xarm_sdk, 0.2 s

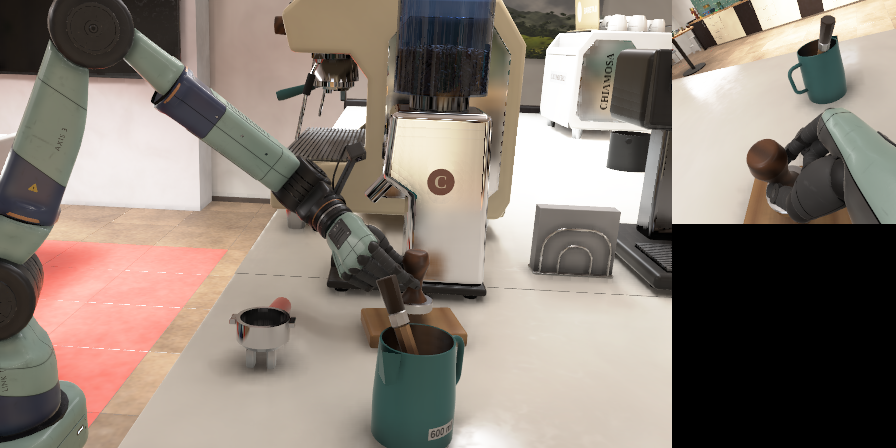R 595 90 87, 83 -1 -56, -2 -100 -1, 8, tips 14 31 124, 15 63 125, 7 45 63, -10 43 56, -22 42 51. Camera 544 -817 409, -6 96 -26, 100 8 3
arm.set_servo_cartesian([594.7, 90.3, 87.0, -179.0, -56.1, -1.9])
arm.set_gripper_position(70)
arm.move_thumb(14.5, 31.2, 124.0)
arm.move_index(15.2, 62.9, 125.0)
arm.move_middle(6.8, 45.2, 62.5)
arm.move_ring(-9.9, 42.8, 55.8)
arm.move_little(-21.8, 42.0, 50.5)

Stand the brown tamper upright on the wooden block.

arm.set_servo_cartesian([595.1, 89.9, 70.6, -175.5, -56.1, -4.9])
arm.set_gripper_position(0)
arm.move_thumb(19.5, 62.2, 110.9)
arm.move_index(21.1, 33.8, 111.5)
arm.move_middle(6.8, 45.3, 62.4)
arm.move_ring(-10.0, 43.0, 55.8)
arm.move_little(-21.5, 42.0, 50.4)
